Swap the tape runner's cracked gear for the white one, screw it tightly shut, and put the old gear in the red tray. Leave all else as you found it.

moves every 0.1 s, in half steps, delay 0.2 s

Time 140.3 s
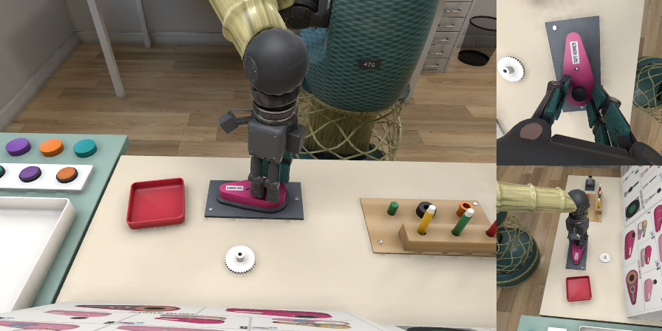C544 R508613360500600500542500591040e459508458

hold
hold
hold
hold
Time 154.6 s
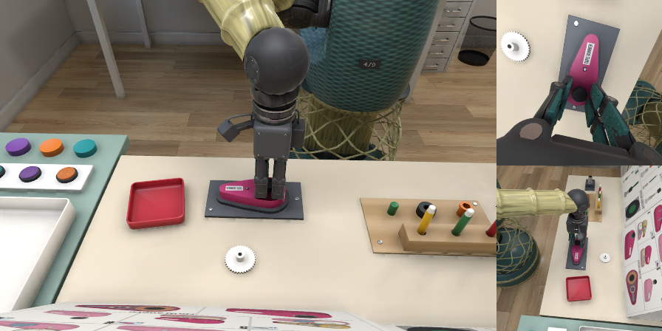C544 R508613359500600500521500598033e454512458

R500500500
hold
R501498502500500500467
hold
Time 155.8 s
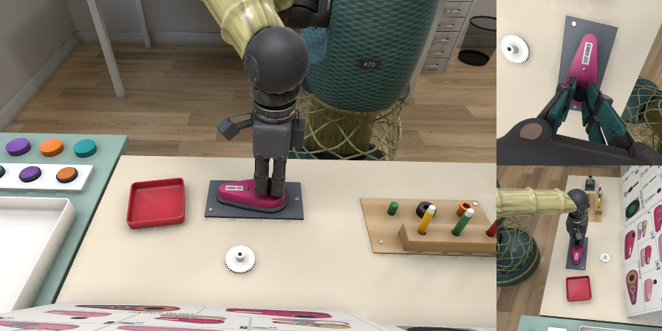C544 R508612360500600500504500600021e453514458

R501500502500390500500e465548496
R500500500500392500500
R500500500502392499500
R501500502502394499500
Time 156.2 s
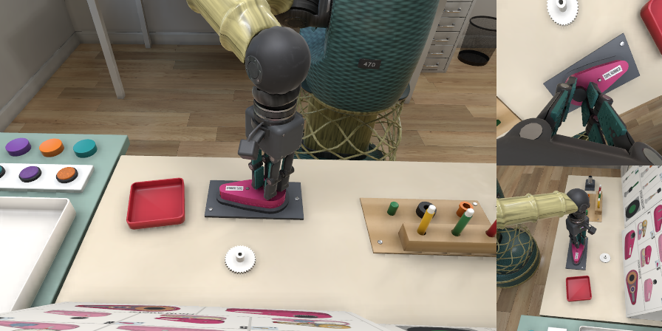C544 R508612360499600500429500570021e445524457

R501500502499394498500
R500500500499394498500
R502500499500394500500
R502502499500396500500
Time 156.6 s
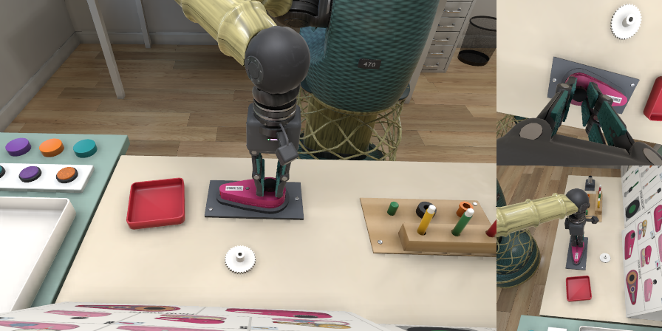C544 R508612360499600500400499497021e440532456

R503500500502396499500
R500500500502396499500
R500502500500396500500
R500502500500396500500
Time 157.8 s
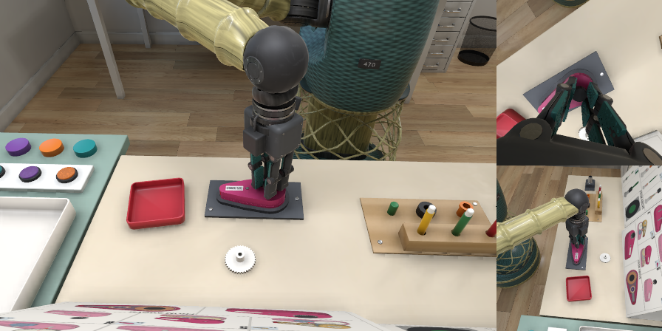C544 R508612360500600500573500432021e433548454

R500502500500396500500e493524495
R500502500500414500512
R500502500500456500500
R500500500500488500500
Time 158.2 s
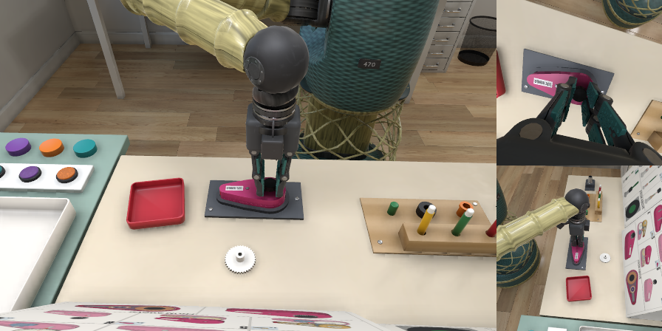C544 R508612360500600500600500503021e432552453

hold
R501498502498520501500
R503500500498562501500
R503500500500594500500
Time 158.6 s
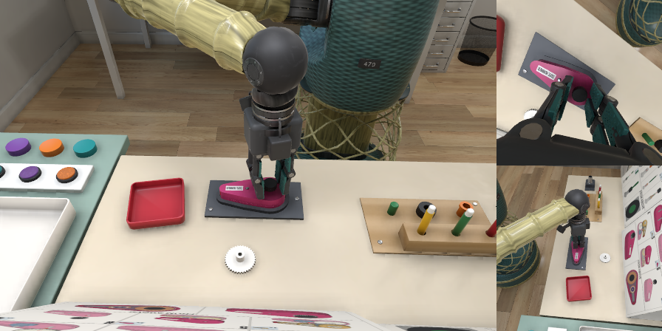C544 R508613360500600500597500523033e431554453

R502498499500602500500
R500498500500604500500
R500498500500606500500e505484503
R501500502500606500500
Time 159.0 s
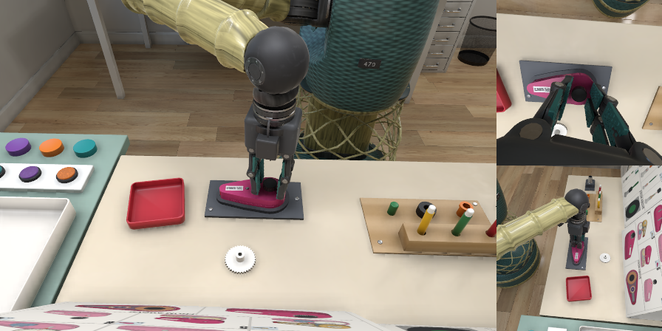C544 R508613360500600500594500465033e433550453

R502500499500604500500
R500498500500604500500
R501498502500604500500
R501498502500604500500
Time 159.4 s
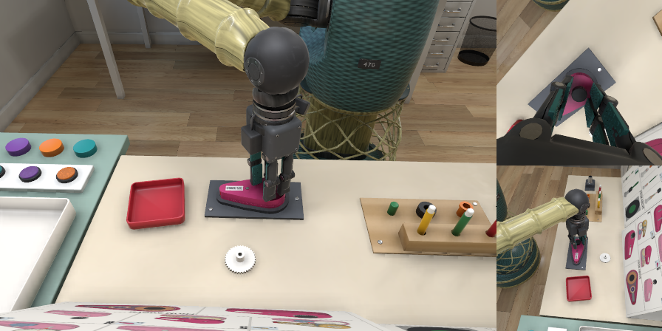C544 R508613359499600500541500409033e434546454

R500500500500604500500
R502498499500606500500e507484502
R502498499500606500500
R500500500500604500500
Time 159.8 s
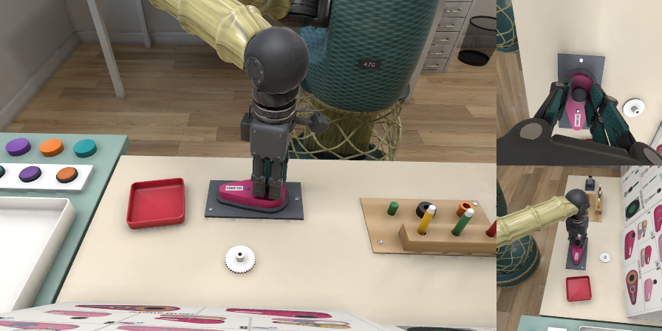C544 R508613360500600500464500407033e436540455

R501498502500604500500
R501498502500604500500
R500498500500604500500
R500500500500604500500
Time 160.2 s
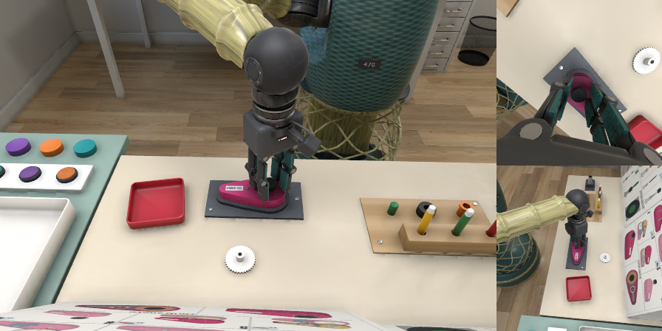C544 R508613360500600500408500460033e438536456

R500500500500604500500
R503500500500606500500
R503498500501606502500
R500498500501608502500
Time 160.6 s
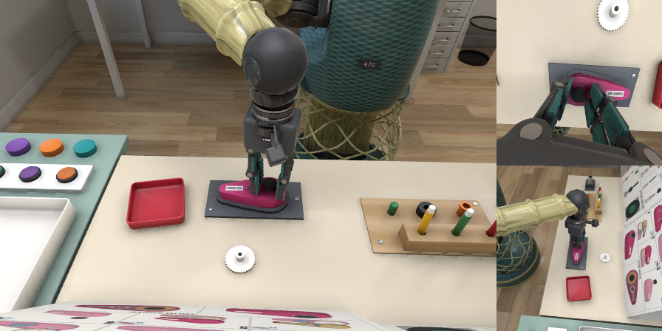C544 R508613360500600500407500536033e442529457

R500498500498608501500
R500498500498610501500e528462505
R501498502500610500500
R500500500500610500500
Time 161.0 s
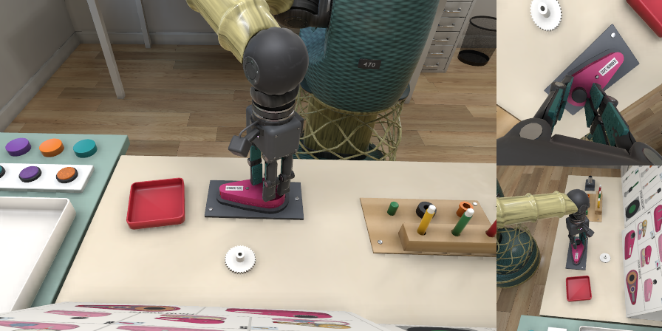C544 R508613359500600500462500592033e448520458

R500498500501588502500
R503498500501546502500
R500500500500512500500
hold
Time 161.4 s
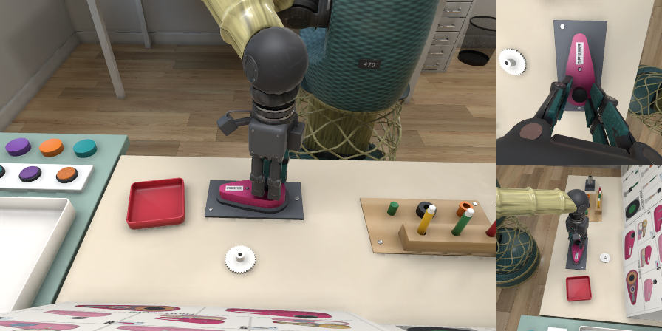C544 R508612360500600500537500593033e455511458

R500500500
R503500500500500500467
hold
hold
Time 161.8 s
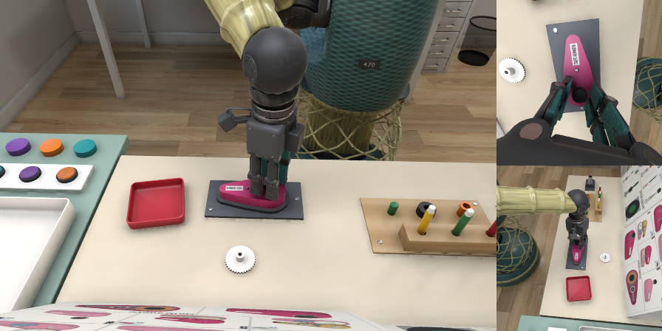C544 R507612360500600500542500591033e456511458

hold
R500498500500478500500
R502498499500434500500
R500500500500402500500
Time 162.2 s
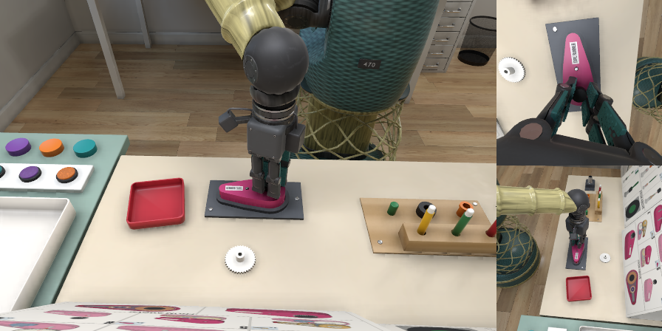C544 R508613360500600500542500591021e456511458

R500500500500392500500
R500498500500390500500
R500498500500390500500
R500500500500392500500
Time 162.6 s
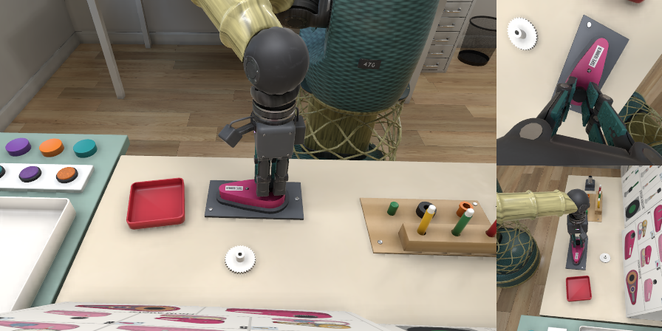C544 R508613360500600500481500598021e449518458

R501500502500394500500
R500500500499396498500
R500500500500396500500
R502498499500394500500
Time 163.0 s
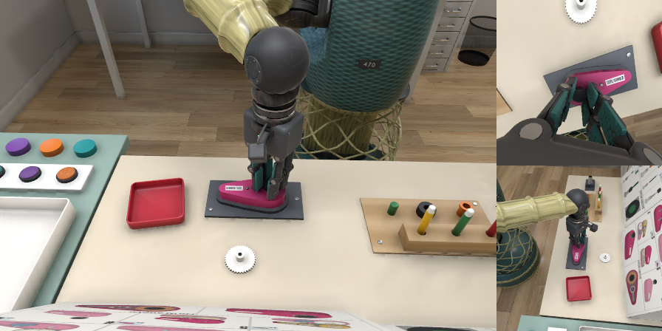C544 R508612360499600500415500553021e443526457

R502500499500394500500e479538494
R500500500500396500500
R501500502500396500500
R501498502500396500500
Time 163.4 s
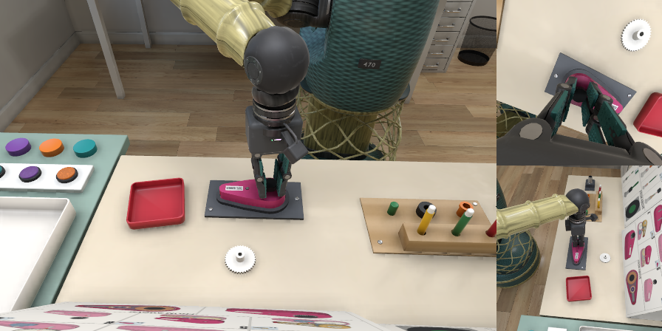C544 R508612359500600500403500477021e439534456

R500498500500396500500
R500500500500394500500
R500500500500394500500
R501500502500396500500
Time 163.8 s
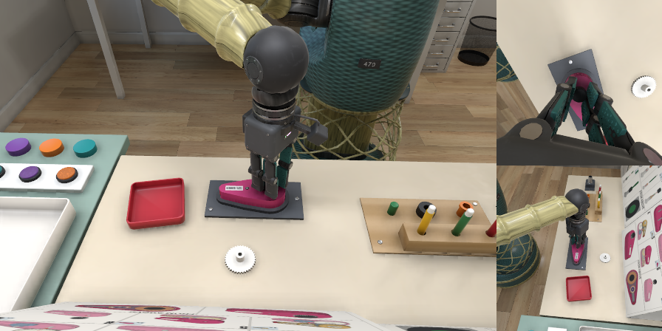C544 R508612360500600500447500415021e436540455

R500498500500396500500e490528495
R500500500500396500500
R502500499500396500500
R501500502500396500500
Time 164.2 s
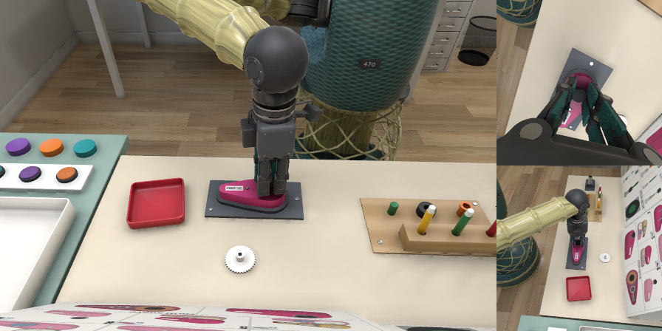C544 R508612360500600500523500403021e434545454

R501500502500394500500
R502498499500394500500
R502500499500394500500
R500500500500396500500
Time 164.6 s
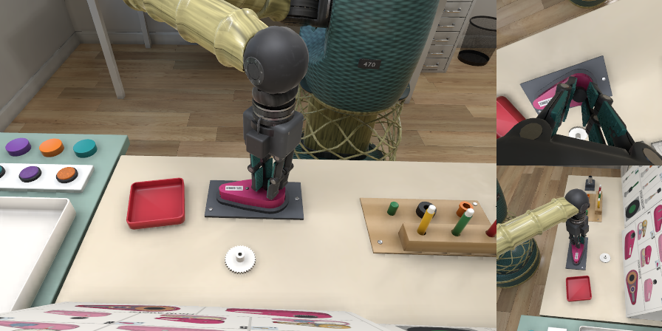C544 R508612360500600500585500447021e433550453

R500500500500416500512e493522498
R500500500500456500500
hold
hold
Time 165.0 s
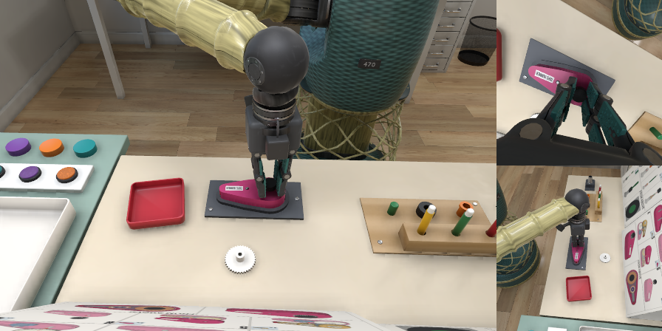C544 R508612360500600500598500518023e432554453

R503498500500520500500
R503500500500562500500
R500498500500594500500
R500498500500604500500
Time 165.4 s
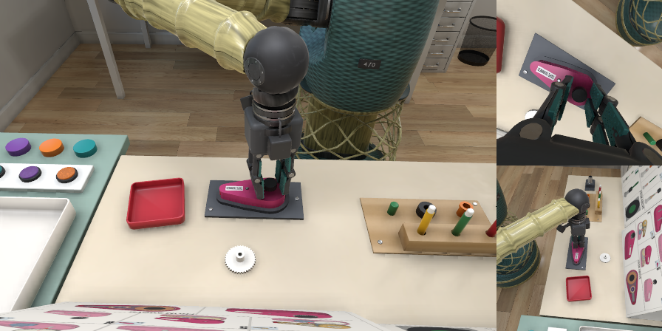C544 R508613360500600500598500518033e432554453

R501498502500604500500
R501500502500604500500
R502498499500604500500
R502500499500604500500e506486500
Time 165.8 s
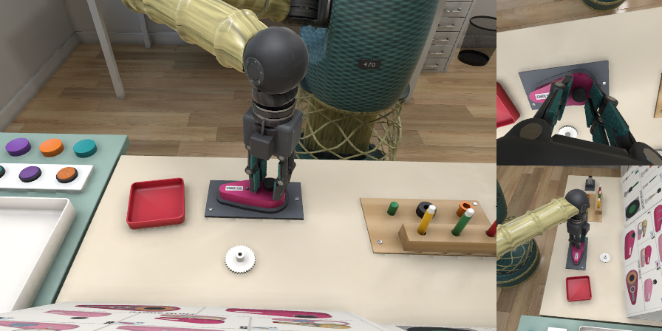C544 R508613360500600500585500447033e433550453

R500500500500604500500
R501500502500606500500
R501498502500606500500
R500498500500604500500
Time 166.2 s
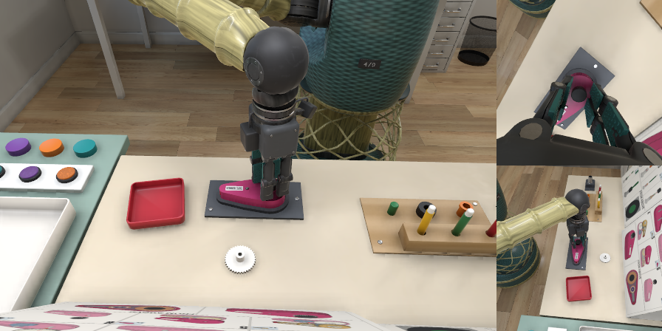C544 R508613359500600500522500403033e434546454

R500498500500604500500
R500498500500604500500
R503498500500604500500
R503498500500604500500e513476502
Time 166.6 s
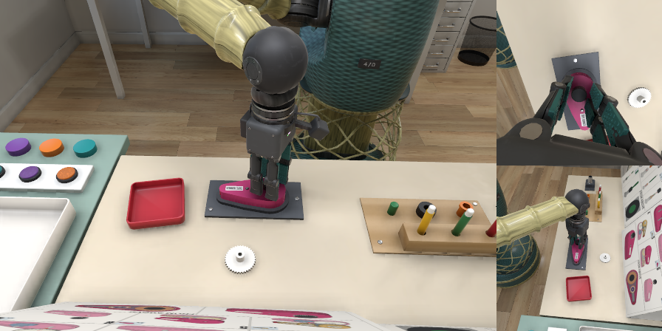C544 R507612360500600500447500415033e436540455

R500500500501606502500
R500500500500604500500
R500498500500604500500
R500498500500604500500
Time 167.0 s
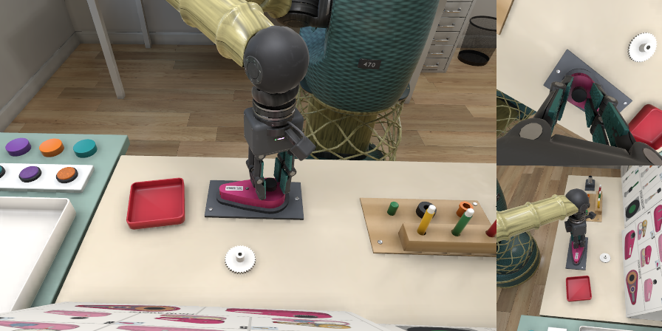C544 R508612360500600500402500478033e439534456

R500500500500604500500
R501500502501606502500e518470503
R503498500500608500500
R502498499500610500500
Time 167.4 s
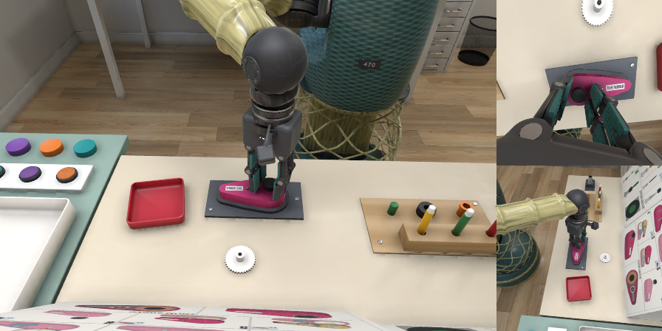C544 R507613359500600500415500553033e443527457

R500498500500610500500
R500498500501610502500
R500498500501610502500
R500500500500588500500
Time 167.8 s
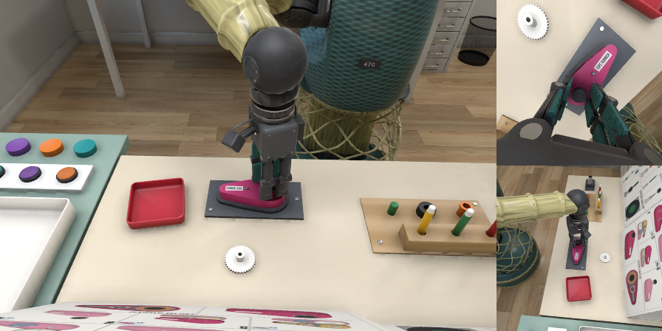C544 R508612359500600500482500598033e448519458

R501500502500546500500
hold
hold
hold
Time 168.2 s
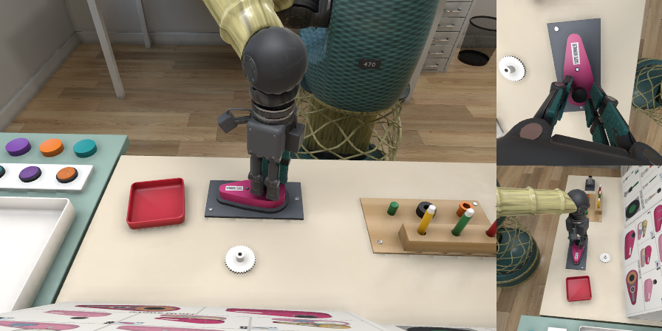C544 R508612360500600500542500591033e455512458

R500498500500498500467
hold
hold
hold
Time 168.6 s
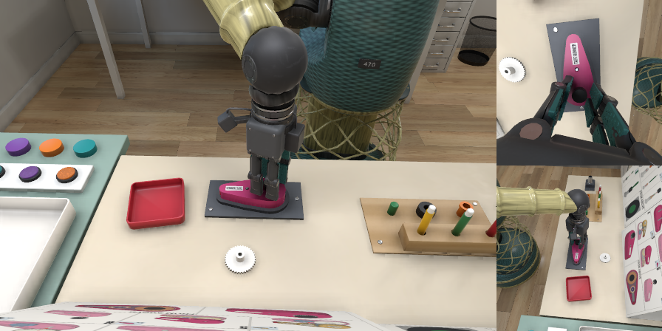C544 R507612359500600500542500591027e455512458

R503500500500480500500
R503500500500436500500
R500500500500402500500
R500500500500392500500
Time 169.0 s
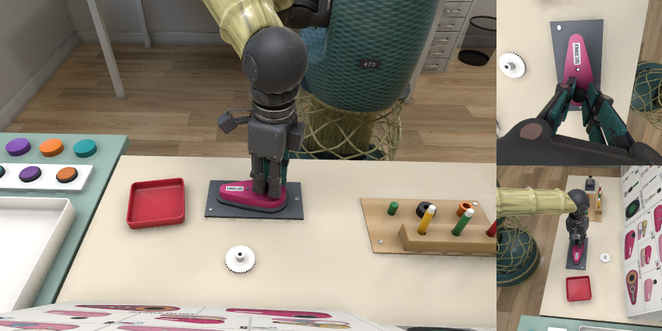C544 R508612359500600500530500595022e454512458

R500500500500390500500
R500500500500390500500
R500500500500392500500
R500500500499394498500
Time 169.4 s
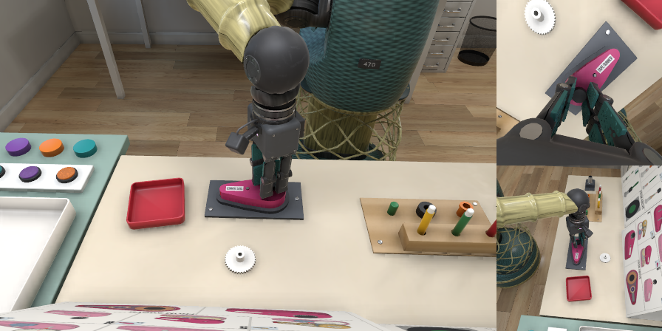C544 R508612360500600500451500587022e447521457

R503500500500394500500
R501500502500394500500e478540495
R500500500500394500500
R500500500500396500500
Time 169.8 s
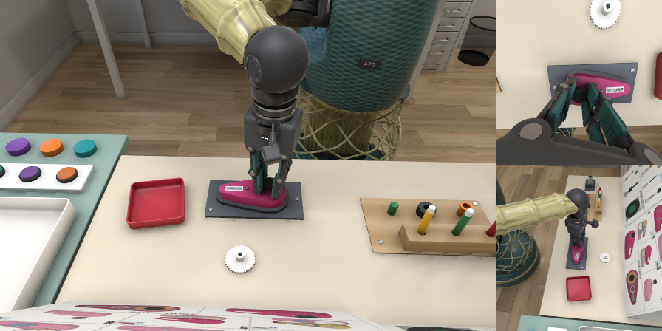C544 R508612359499600500403500526022e442529457

R500502500500396500500
R500502500500396500500
R500500500500394500500
R500500500500396500500
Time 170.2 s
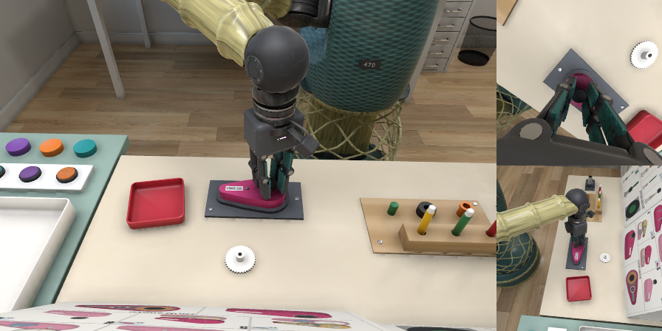C544 R508612359500600500413500450022e438536456

R500502500500396500500
R498502501500396500500
R498502501500394500500e488530495
R499502498500394500500
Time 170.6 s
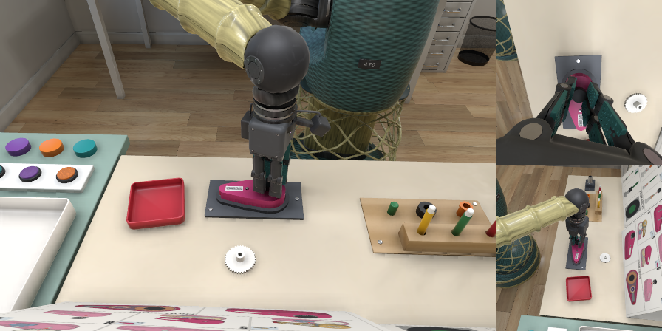C544 R508612360500600500474500403022e436541455

R499502498500396500500
R500502500500396500500
R500502500500394500500
R500502500500396500500
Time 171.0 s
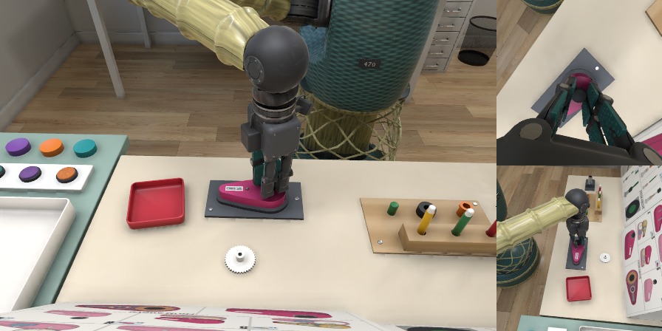C544 R508612360500600500550500413022e434547454

R500502500500396500500
R500502500498396501500e495526494
R502502499500396500500
R502500499500414500500
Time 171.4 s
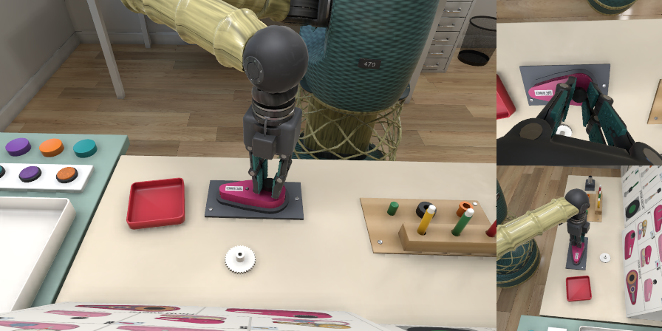C544 R508612360500600500597500474022e432551453

R500496500500456500500
R501492502
R503490500
R502492499500500500500
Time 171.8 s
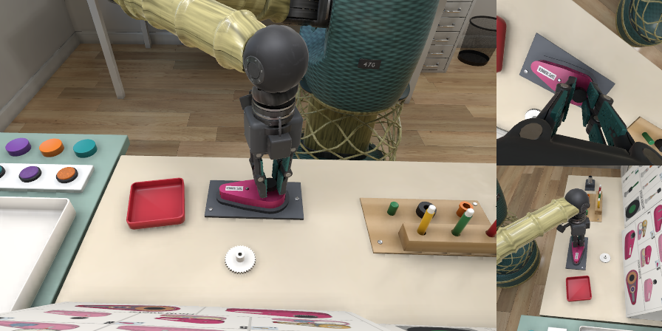C544 R507612360500600500597500523022e431554453

hold
hold
R501498502
hold
hold
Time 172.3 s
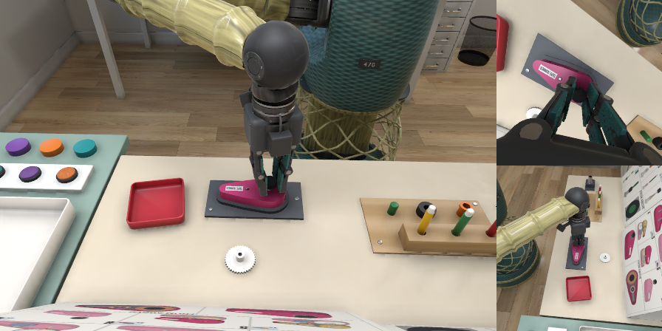C544 R508611360500600500597500523022e432554453

R502492499
R502484499500504500500
R507482499500520500500
R513486500500542500500
R520490499500568500500
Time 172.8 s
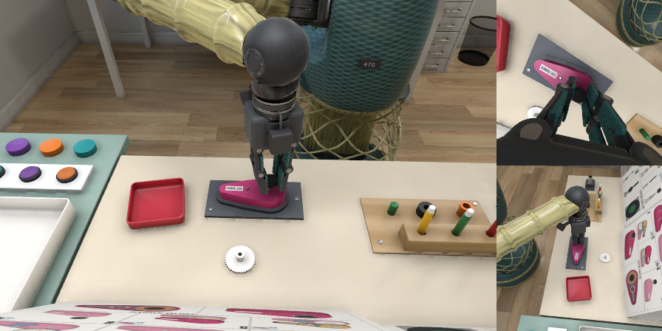C544 R508609359500600500598500522022e432553453

R529490497500588500500
R536494496500598500500
R541498496500600500500
R543502495500598500500e527476480
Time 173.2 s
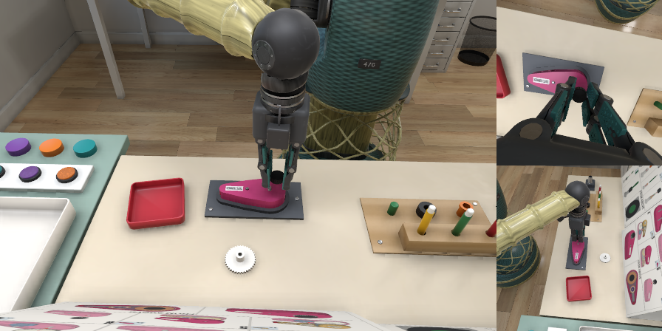C544 R512606359500600500597500475022e435548451

R543504495500598500500
R543508495500600500500
R541510496500600500500
R540512495500598500500
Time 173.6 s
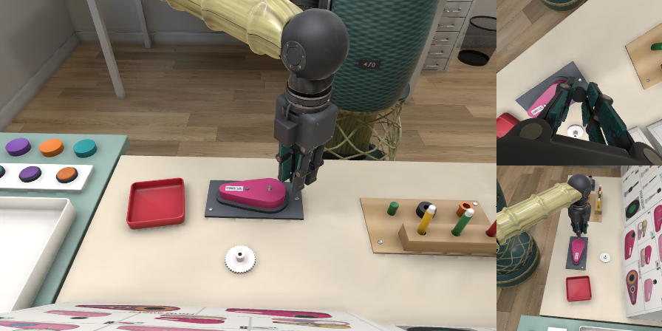C544 R521607358500600500554500416021e441542447

R539516496500598500500
R536522496500600500500
R533524496500600500500
R524528498499600498500
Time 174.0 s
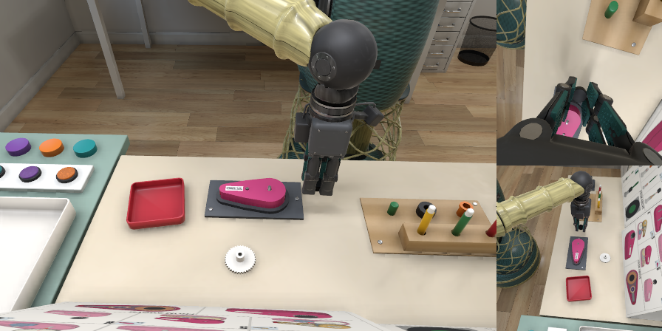C544 R529610357499600500483500402021e448536443

R517528499499596498500
R510522499500578500500
R506520500500556500500
R502520499500530500500e502502496
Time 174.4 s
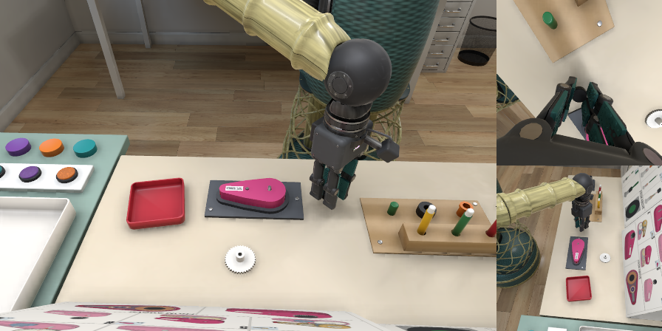C544 R535616356500600500421500439021e454530441

R498518501e498510494
R500514500
R501508502
hold
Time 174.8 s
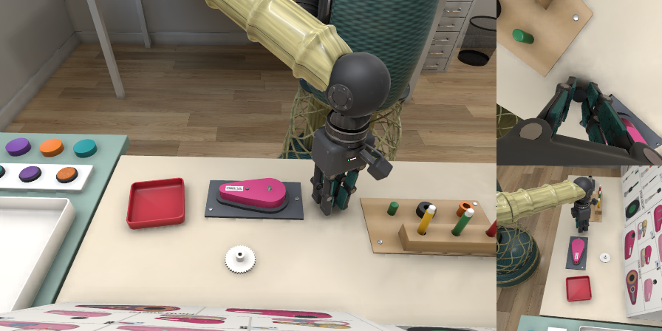C544 R535620356500600500407500462021e456529440

R500500500
hold
hold
R501500502500502500517
hold
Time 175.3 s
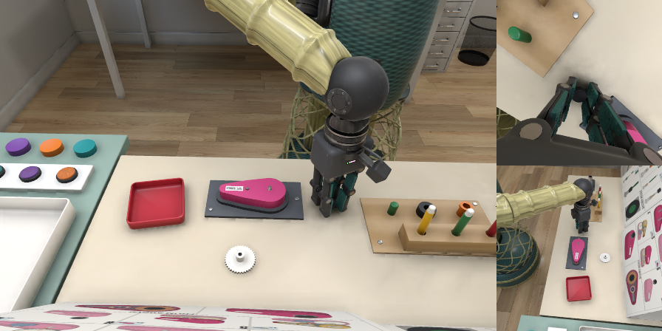C544 R535621356500600500408500462021e456530439

hold
R502500499
R502498499
R500486500
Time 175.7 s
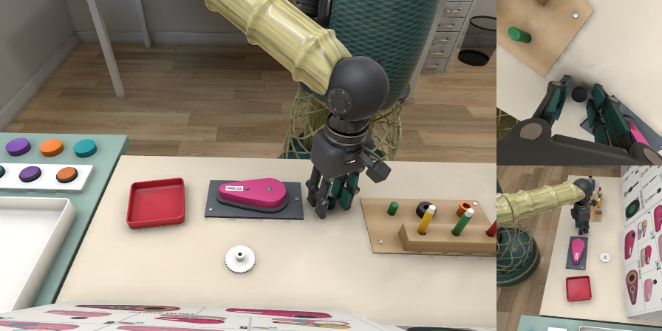C544 R535621356500600500407500463038e456530439

R500472500500502503540
R497464500499518508500
R493466501497538518500
R486464502493560529500
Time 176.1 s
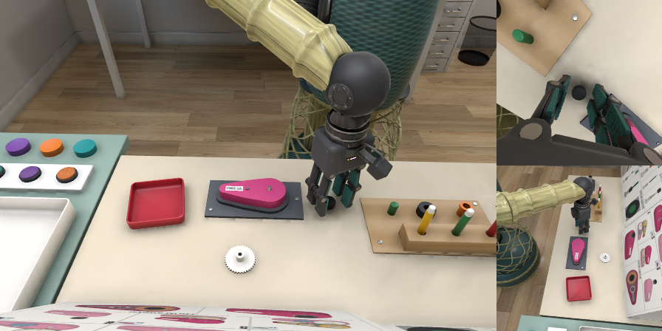C544 R535618356500600500407500463050e456528440

R474462503490578537500
R461464504484584540500
R453472506478584542500
R448478507471582543500
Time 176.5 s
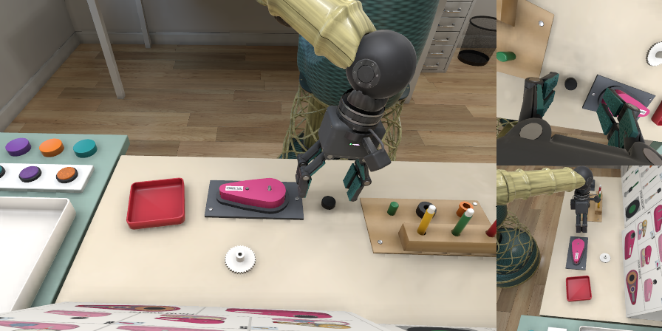C544 R532611356480598500402480505078e468515441

R450484506464580544500
R448488507456578545500
R445494507451574544500
R448498507447568542500e596470492
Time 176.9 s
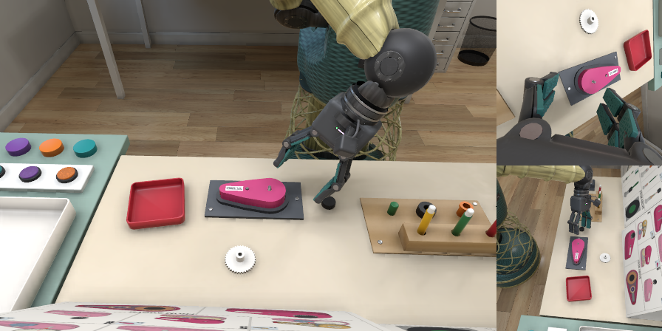C544 R521606358452588501433463565078e486501443

R455504506444562542500
R467510504452548536500
R480512504462534527500
R490514503479518515500
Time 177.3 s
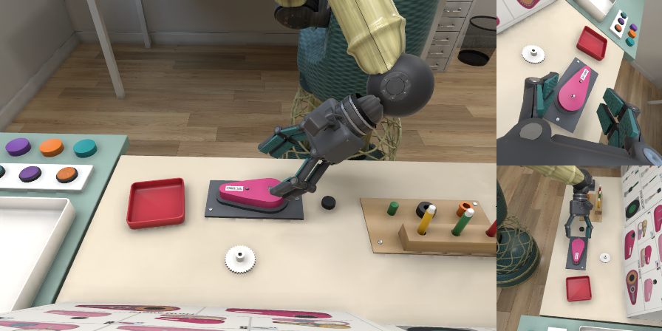C544 R510605359428569502486483598078e506493442

R496514501
R500510500
hold
hold
